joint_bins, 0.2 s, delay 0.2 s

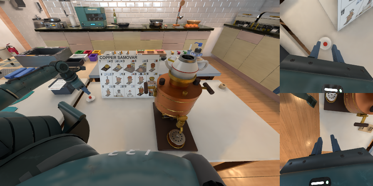R joints 132 43 -106 99 -58 99 -83, 420 -200 354, 0 0 -100, 69 72 0, 28. L joints 130 109 -129 94 86 -76 -30, 340 584 84, 28 -9 -96, -31 -95 0, 38. Torso joints 315. Base. Head 29 43. Camera 102 40 508, 64 35 -68, 49 -87 0

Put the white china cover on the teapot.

128 128 128 128 128 128 128 65 115 123 123 125 134 146 126 89 129 128 128 128 128 128
